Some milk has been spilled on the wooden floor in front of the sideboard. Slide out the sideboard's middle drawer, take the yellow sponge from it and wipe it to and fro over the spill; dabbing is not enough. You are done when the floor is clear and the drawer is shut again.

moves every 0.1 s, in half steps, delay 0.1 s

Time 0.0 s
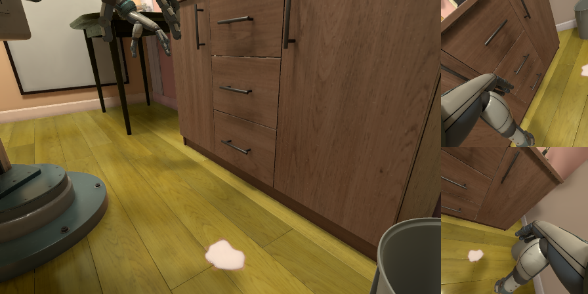C522 R466494365500600500599500511093t515490622i521603619m504605623r487605619l472601598e377390365 L437505479500600500401500488093t515510622i521397619m504395623r487394619l472398598e371382471

hold
R500504500 L500504500
R500512500e500512500 L500512500e500512500
R500526500e500526502 L500524500e498526500
R500536500e500536502 L500536500e498536500
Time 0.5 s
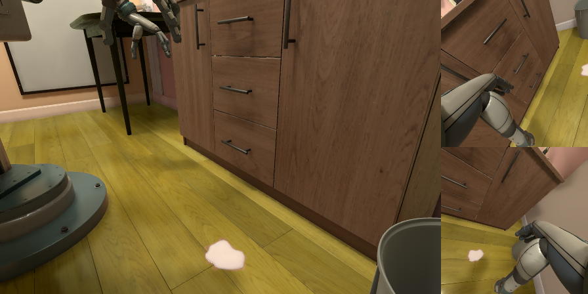C522 R466496365500600500599500511093t515490622i521603619m504605623r487605619l472601598e377391365 L437507479500600500401500488093t515510622i521397619m504395623r487394619l472398598e372384471

R500546500e503542495 L500546500e506542499
R500552500e504546489 L500552500e512546500
R500546500e503544495 L500546500e506544499
R500542500e500542500 L500542500e500542500
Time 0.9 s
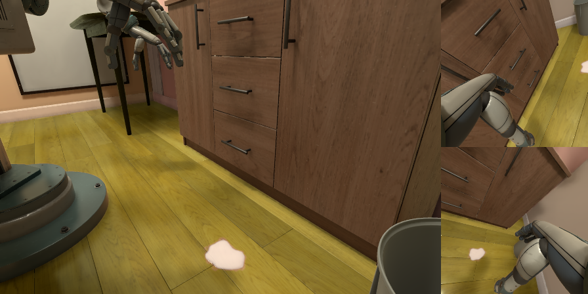C522 R466506364500600500599500511093t515490622i521603619m504605623r487605619l472601598e378400363 L437517479500600500401500488093t515510622i521397619m504395623r487394619l472398598e373392471

R500538500e500540502 L500538500e498540500
R500542500e500540500 L500542500e500540500
R500540500e500540500 L500540500e502540500
R500538500e500540500 L500538500e498540500
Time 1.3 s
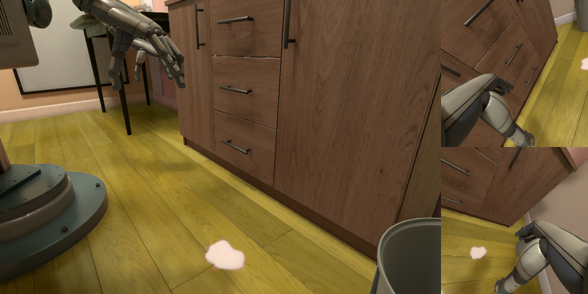C522 R466515364500600500599500511093t515490622i521603619m504605623r487605619l472601598e378409363 L437526479500600500401500488093t515510622i521397619m504395623r487394619l472398598e374401471

R500538500e498540502 L502538500e498540500
R500542500e500542500 L500542500e500542500
R500540500e500540502 L500540500e498540502
R500540500e500540502 L500540500e498540500
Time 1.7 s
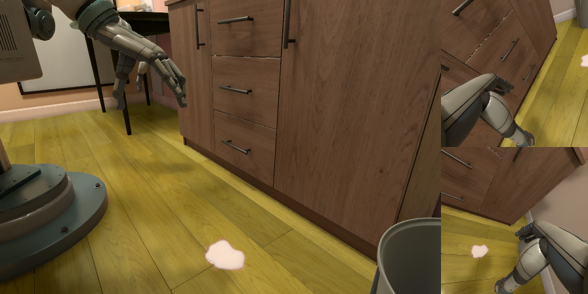C522 R466524364500600500599500511093t515490622i521603619m504605623r487605619l472601598e378418363 L437535479500600500401500488093t515510622i521397619m504395623r487394619l472398598e374410471

R500538500e500540500 L500540500e498540500
R500540500e500540500 L500540500e498540500
R500536500e497540504 L500536500e494538501
R500528500e494536511 L500528500e484536501
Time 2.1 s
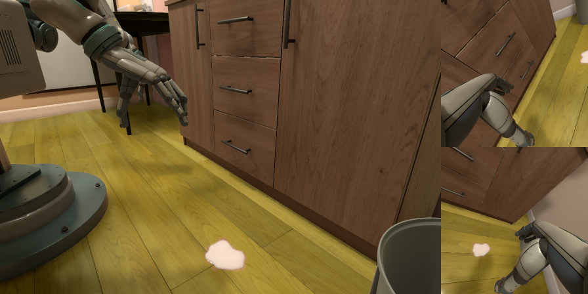C522 R466533365500600500599500511093t515490622i521603619m504605623r487605619l472601598e378426364 L437544479500600500401500488093t515510622i521397619m504395623r487394619l472398598e373419471

R500516500e494522509 L500516500e487522501
hold
hold
hold
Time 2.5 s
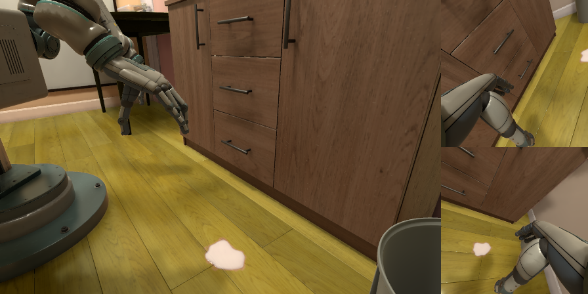C522 R466535365501600500599499511093t515490622i521603619m504605623r487605619l472601598e377432365 L437546479500600500401500488093t515510622i521397619m504395623r487394619l472398598e371424471

hold
hold
R506498522501498496500t500510500i500491503m500489500r500489500l500493504 L498508518
R513494546504494491500t500512500i500489503m500488500r500488500l500492504 L496514538
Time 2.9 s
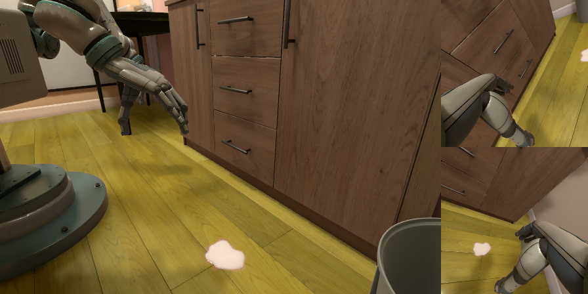C522 R466535365501600500599499511093t515490622i521603619m504605623r487605620l472601599e377431365 L437547479500600500401500488093t515510622i521397619m504395623r487394619l472398598e371424471

R520492570505490487500t500511500i500489503m500488500r500489499l501491504 L497514542500498502500
R525490585506488483500t500511500i500489502m500489500r500490499l501491504 L497510534
R527490594508488481500t500511500i500490501m500488500r500489500 L496508520
R527488594508488481500t500510500i500487501m500488500r500487500l500494502
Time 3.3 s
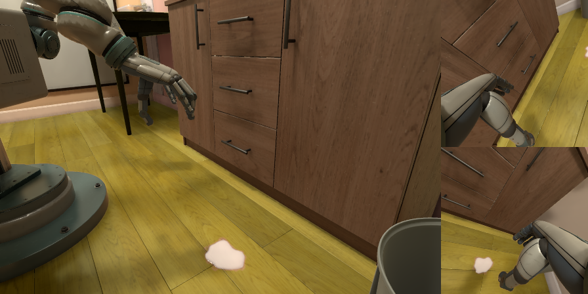C522 R471533382512599504598488518068t515505622i521589623m504589623r488590619l472590604e378432359 L436550487499600500401499487093t515510622i521397619m504395623r487394619l472398598e373425479

R527488594508488481500t500507500i500488500m500488500r500488500l500490503 L500500500
R529486598508488479500t500506500m500495500r500495500l500490502
R529488596508488481500t500505500i500500499m500496500r500496500
R529488594508488481500t500506500i500499500e544546487
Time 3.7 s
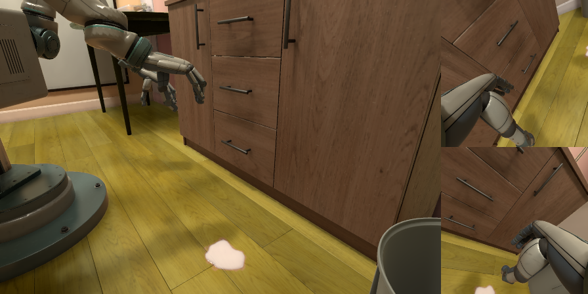C522 R478531403525596511593473526046t515515622i521576623m504577623r488578619l472579607e385439352 L436550488499600500401499487093t515510622i521397619m504395623r487394619l472398598e373426479

R529488596508486481500t501504499i500494500m500495499e545550491
R529488594510488480500t500500499i500498500m500499500e544548505
R527490597508488479500t500503499i500498500m500499500e543548519
R527490596508486481500t500501500i500502500m500501500l501498501
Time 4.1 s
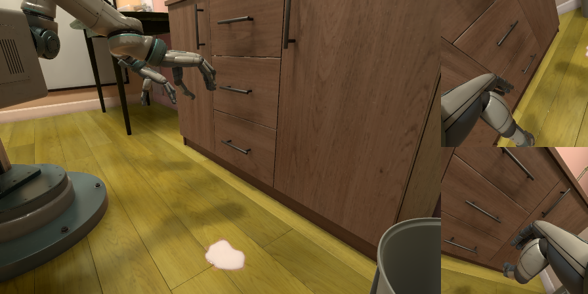C522 R484528421535592518586461532038t515519622i521573623m504574623r488576619l472577607e394448352 L436550488499600500401499487093t515510622i521397619m504395623r487394619l472398598e373426479

R529490596508486481500m500501500
R529490596508488479500l500499500
R527492596508488479500i500501500l500501500
R527494594508486481500
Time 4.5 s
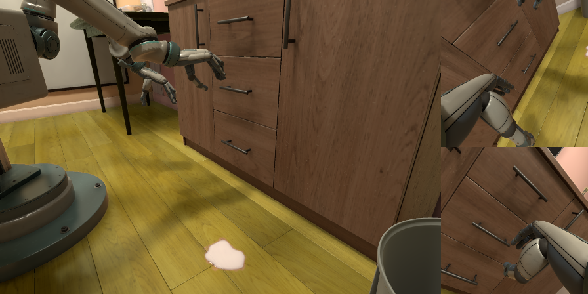C522 R491525445547584528575445537039t515520622i521574623m504575623r488576619l473576607e402458360 L436550488499600500401499487093t515510622i521397619m504395623r487394619l472398598e373426479

R531502586508486479500
R531510576508486479500
R526518550508488481500
R519520524507492487500
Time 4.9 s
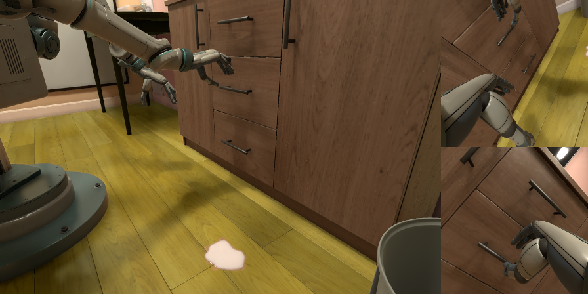C522 R498525463555574538562433541039t515520622i521575623m504575623r488576619l473577607e408473369 L436550488499600500401499487093t515510622i521397619m504395623r487394619l472398598e373426479

R511516508504496493500
hold
hold
hold
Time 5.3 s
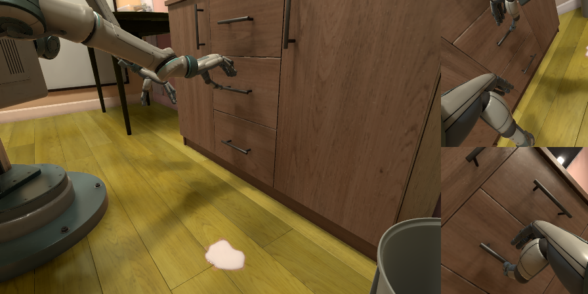C522 R500527465558571541558429541039t515520622i521575623m504575623r488576619l473577607e410482370 L436550488499600500401499487093t515510622i521397619m504395623r487394619l472398598e373426479

R511516508500498500500t500504500i500495500m500495500r500495500l500495500
R523530519
R528538522t500504500i500495500m500495500r500495500l500495500
R528534520t500503500i500495500m500495500r500495500l500493500
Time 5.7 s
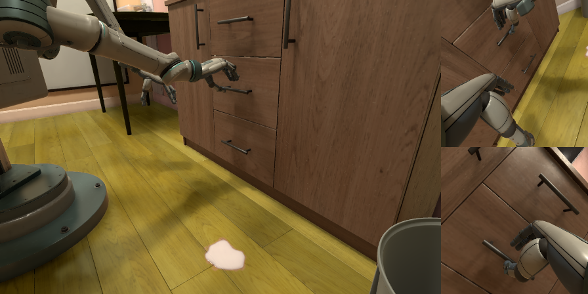C522 R503531468557571541557429542032t515524622i521571623m504571623r488571619l473572607e410486373 L436550488499600500401499487093t515510622i521397619m504395623r487394619l472398598e373426479

R525530517t500503500i500495500m500495500r500495500l500493500
R519526514t500503500i500494500m500495500r500495500
R511514508t499503500i500494499m500495500r500495500l500495500
Rt499504501i500497500m500496501r500495500
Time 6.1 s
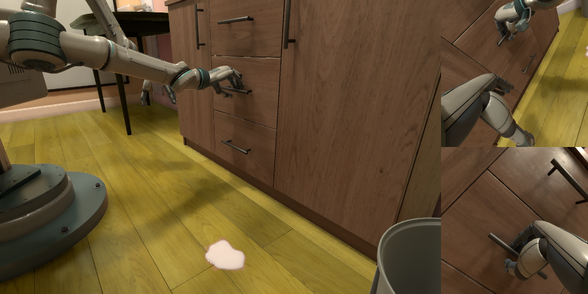C522 R508537471557571541557429541020t516527622i521562622m504563622r488566619l473565607e409497381 L436550488499600500401499487093t515510622i521397619m504395623r487394619l472398598e373426479

Rt500504500i500498500m500497501r500495500l500497500
Rt500505500i500499500m500496500r500495500l500497500
Rt500506500i500499500m500495500r500495500l500497500
Rt500505500i500496499m500495500r500495500l500497500
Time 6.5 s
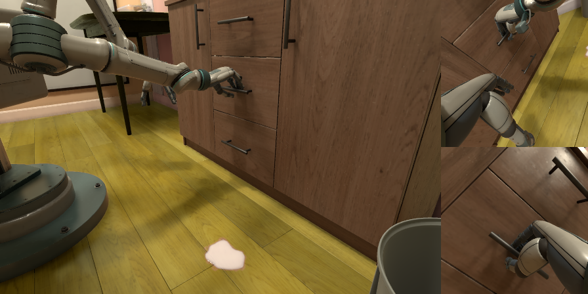C522 R508538471557571541557429541012t515532622i521559622m504558623r488559619l473561608e409498382 L436550488499600500401499487093t515510622i521397619m504395623r487394619l472398598e373426479

Rt500505500i500495499m500495500r500495500l500497500
Rt500505500m500495500r500495500l500497500
Rt500505500i500497499m500497500r500496500l500497500
Rt500505500i500497499l500496499
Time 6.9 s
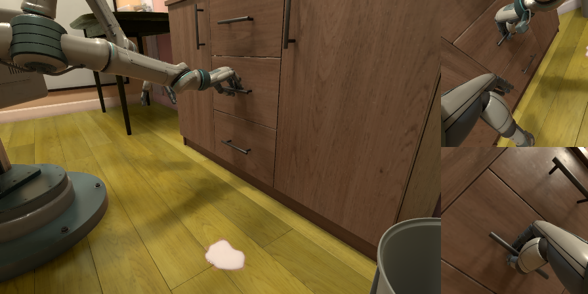C522 R508538471557571541557429541000t515538622i521555621m504552623r488553619l472557608e409498382 L436550488499600500401499487093t515510622i521397619m504395623r487394619l472398598e373426479

R496500497t500505500
R482500486t500505498i500499500m500499499r500496500l500495499
R463498474t502518491i499493497m500495497l500498500
R442502457t505530481i499483493m501490495r501493497l501501500
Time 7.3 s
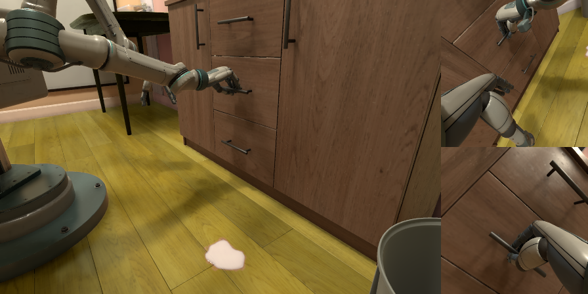C522 R506537469558570541557429542000t515541622i521556621m504552623r487554621l471556608e410496380 L436550488499600500401499487093t515510622i521397619m504395623r487394619l472398598e373426479

R422504443t507537474i498477490m501486493r502488495l502495499
R415502439t506535475l502495499
R415500437t506534476r502491496l501496499
R411500437502500502500l501496499
